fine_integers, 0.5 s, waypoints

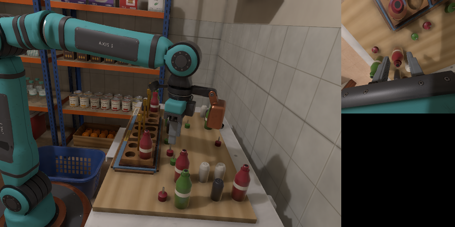R 624 -102 165, 0 0 -100, 26 97 0, 40. Camera 603 -657 472, 0 92 -39, 99 4 9
62388,-10206,16453,-4080,-31101,-37,3982

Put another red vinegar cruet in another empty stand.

65570,-12055,15539,-4097,-31146,-4,3982
